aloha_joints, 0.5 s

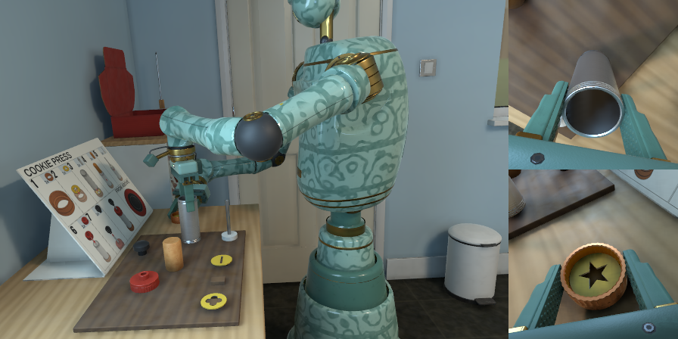R joints 27 10 -27 78 -127 60 -77, 533 -9 17, 35 82 -46, 92 -40 -2, 58. L joints 74 37 -75 98 -144 114 39, 485 177 117, -1 0 -100, 32 -95 0, 49. Torso joints 351. Base. Camera 373 1099 431, -7 -97 -25, -99 9 -5
[1.298, 0.644, -1.317, 1.703, -2.520, 1.991, 0.685, 0.45, 0.465, 0.181, -0.465, 1.362, -2.208, 1.049, -1.346, 0.53, 0.351, 0.000, 0.000, 0.000]

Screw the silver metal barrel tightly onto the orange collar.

[1.439, 0.463, -1.307, 1.591, -2.520, 2.145, 1.462, 0.37, 0.465, 0.179, -0.465, 1.354, -2.205, 1.048, -1.352, 0.44, 0.352, 0.000, 0.000, 0.000]
